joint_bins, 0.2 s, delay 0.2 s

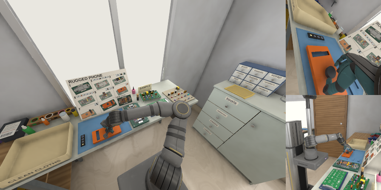R joints 58 68 102 131 -95 59 53, 417 167 876, 0 0 -100, 87 50 0, 26, tips 13 13 91, 13 66 91, 6 37 62. Torso joints 456. Base. Camera 16 119 1440, 69 -35 -63, -46 -89 0

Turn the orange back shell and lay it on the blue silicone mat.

128 129 128 128 128 128 128 71 128 128 128 128 127 128 128 128 128 128 128 128 128
